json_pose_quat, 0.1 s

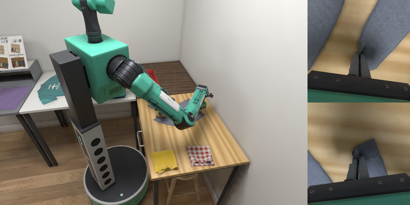R 619 -332 814, -1 -1 -100, -29 -96 1, 4. L 369 -175 814, 0 1 -100, -59 -80 -1, 3. Base. Camera -341 -888 1739, 53 59 -62, 74 -67 -1
{"right": {"position": [0.619, -0.332, 0.814], "rotation": [0.004, 0.989, -0.148, -0.002], "gripper": 0.004}, "left": {"position": [0.369, -0.175, 0.814], "rotation": [0.004, -0.950, 0.313, 0.000], "gripper": 0.003}, "base": [0.000, 0.000, 0.000]}

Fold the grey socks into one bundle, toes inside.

{"right": {"position": [0.618, -0.334, 0.825], "rotation": [0.005, 0.989, -0.149, -0.004], "gripper": 0.005}, "left": {"position": [0.368, -0.176, 0.827], "rotation": [0.005, -0.950, 0.313, 0.000], "gripper": 0.004}, "base": [0.000, 0.000, 0.001]}
